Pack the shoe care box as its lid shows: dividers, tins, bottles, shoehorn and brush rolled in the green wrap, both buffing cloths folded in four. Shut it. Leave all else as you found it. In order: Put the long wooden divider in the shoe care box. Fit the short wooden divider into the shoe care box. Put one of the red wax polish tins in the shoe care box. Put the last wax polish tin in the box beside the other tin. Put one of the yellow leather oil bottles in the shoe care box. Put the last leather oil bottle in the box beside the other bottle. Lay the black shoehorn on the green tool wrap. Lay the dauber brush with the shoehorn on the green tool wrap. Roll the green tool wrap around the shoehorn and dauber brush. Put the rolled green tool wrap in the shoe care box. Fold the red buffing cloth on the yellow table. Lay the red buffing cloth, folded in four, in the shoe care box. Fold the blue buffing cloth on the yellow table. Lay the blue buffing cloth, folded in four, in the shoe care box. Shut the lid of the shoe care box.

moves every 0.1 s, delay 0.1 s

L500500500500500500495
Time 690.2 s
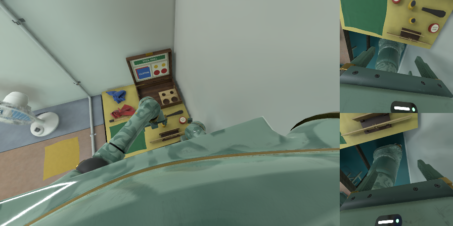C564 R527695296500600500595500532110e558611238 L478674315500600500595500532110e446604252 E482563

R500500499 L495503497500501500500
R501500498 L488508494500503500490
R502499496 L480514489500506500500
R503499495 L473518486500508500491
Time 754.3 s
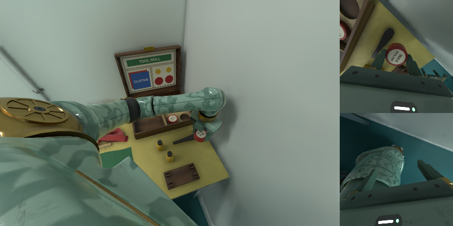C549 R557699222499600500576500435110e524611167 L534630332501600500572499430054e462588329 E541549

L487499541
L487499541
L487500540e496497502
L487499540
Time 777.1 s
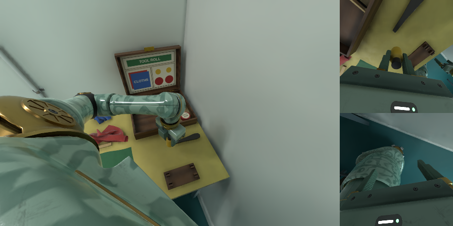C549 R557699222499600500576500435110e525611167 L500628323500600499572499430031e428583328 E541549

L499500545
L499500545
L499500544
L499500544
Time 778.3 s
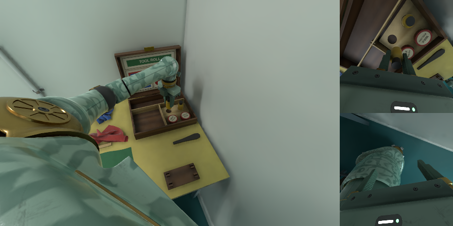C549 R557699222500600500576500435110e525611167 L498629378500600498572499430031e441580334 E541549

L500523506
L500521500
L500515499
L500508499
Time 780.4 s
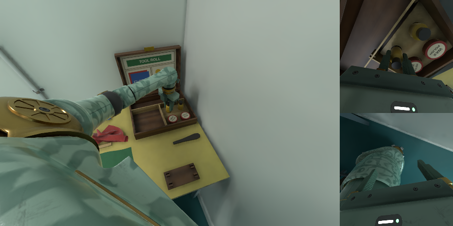C549 R557699222499600500576500435110e525611167 L497642382500600499572500430031e446584331 E541549

L500502500
L500501500
L499502499
L499502499
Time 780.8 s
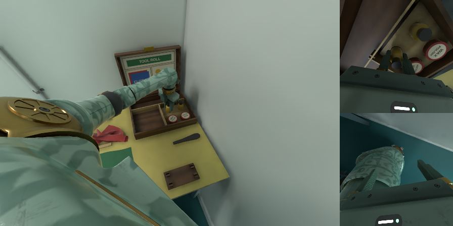C549 R557699222499600500576500435110e525611167 L497643383500600499572499430031e446585331 E541549

L500502500
hold
L500502500
L500502499
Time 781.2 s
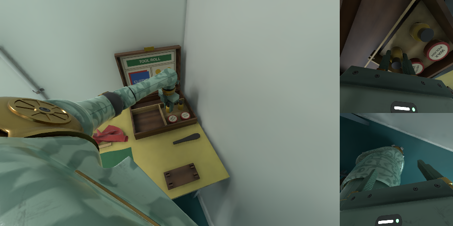C549 R557699222499600500576500435110e525611167 L497644383500600499572500430031e446585331 E541549

L500502499
L500502500
L500502500
L500502500
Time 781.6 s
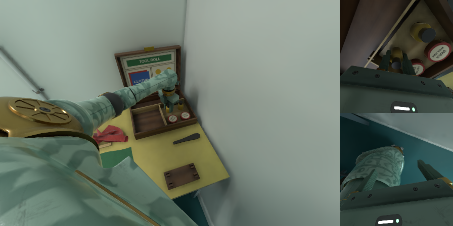C549 R557699222499600500576500435110e525611167 L497645383500600499572499430031e446585331 E541549

L500499500
hold
hold
hold
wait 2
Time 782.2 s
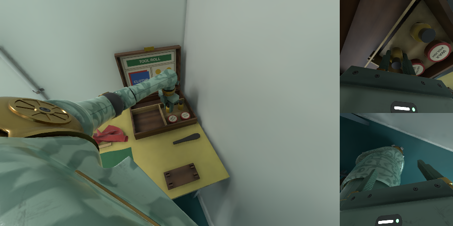C549 R557699222499600500576500435110e525611167 L497645383500600499572500430031e446585331 E541549

L500500500500500500510
L500500499500500500509
hold
hold
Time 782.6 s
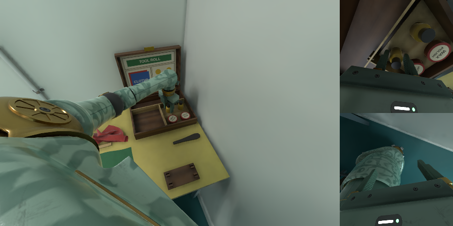C549 R557699222499600500576500435110e525611167 L497645382500600499572499430040e446585331 E541549

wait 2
L500491500
L500482500
L500474500
L500471499500501501500
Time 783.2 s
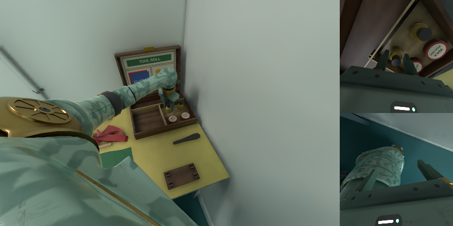C549 R557699222499600500576500435110e525611167 L497642382500600500572500430040e445584332 E541549

L504474493500502501500
L509480485500505500503
L515488474500508500500
L519495466499510500500
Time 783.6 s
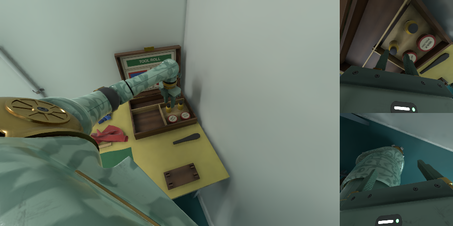C549 R557699222499600500576500435110e525611167 L499631380500600500569501428043e443581333 E541549

L521499462499512500500
L522499462499512500504
L522499462499512500500
L522499462499512500500e510508496
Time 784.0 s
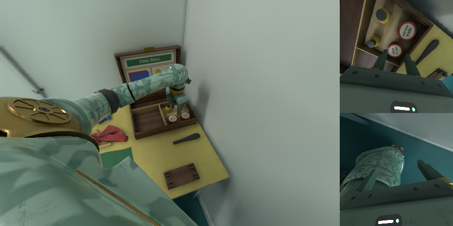C549 R557699222499600500576500435110e525611167 L508630365499600501556501417047e443583332 E541549

L522499462500512500500e512509495
L522500462500512500504
L519504465500510500500
L516510469499508500500
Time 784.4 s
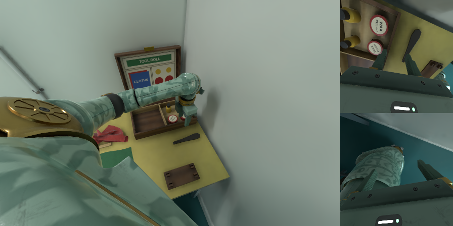C549 R557699222499600500576500435110e525611167 L517630349500600501541501409051e448586330 E541549

L511520478
L506528487
L503532494
L500531499e501516485
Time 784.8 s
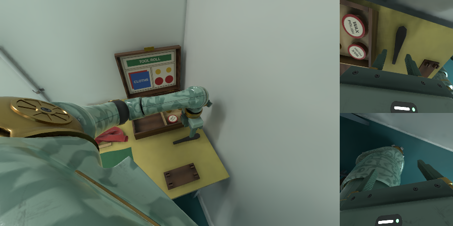C549 R557699222499600500576500435110e525611167 L523638339499600500534500406051e452591327 E541549

L499525500
L500517500
L500508500
hold
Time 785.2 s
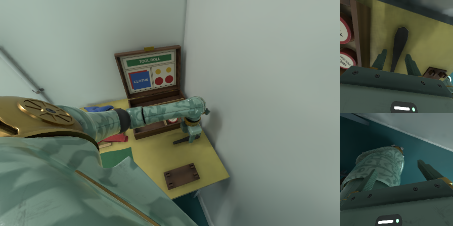C549 R557699222499600500576500435110e525611167 L523648339499600500534500406051e453596322 E541549

hold
hold
L500501500500500500497
L500503499
L500504498
